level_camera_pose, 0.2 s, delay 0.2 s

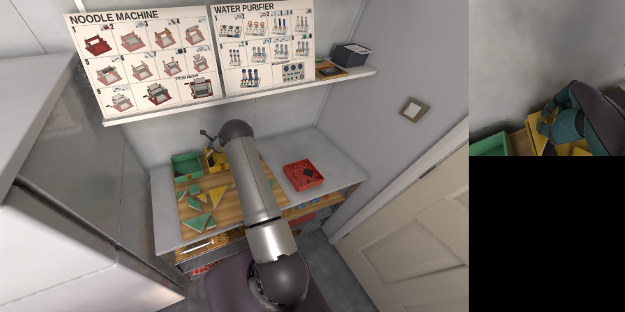R -147 771 777, -54 82 21, 38 1 92, 1, tips 16 35 125, 17 58 126, 6 43 69, -10 41 61, -22 40 55. Base. Camera 1697, 0 74 67, 100 0 0
R463693444446582521538501592001t500500500i500500500m500500500r500500500l500500500 B500500500

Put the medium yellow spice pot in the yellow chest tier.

R462700445446581521537501593000t501505499i501495499
